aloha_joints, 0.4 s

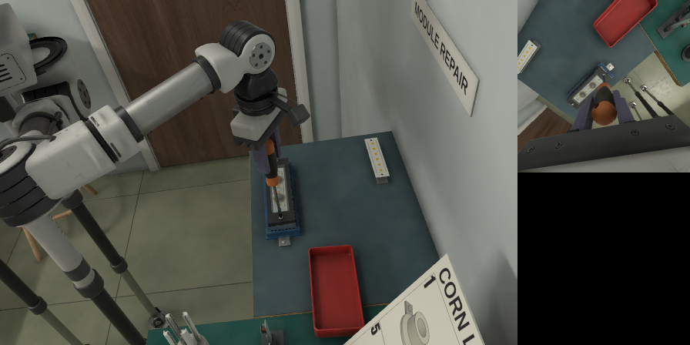R joints 103 103 -78 111 -73 96 64, 549 -319 210, 0 0 -100, -81 -58 0, 33. Torso joints 672. Camera 358 -880 759, 20 69 -70, 89 -43 -16
[1.806, 1.805, -1.356, 1.939, -1.277, 1.682, 1.121, 0.30, 0.672]

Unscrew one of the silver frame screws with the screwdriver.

[1.802, 1.757, -1.332, 1.941, -1.306, 1.723, 0.230, 0.21, 0.672]
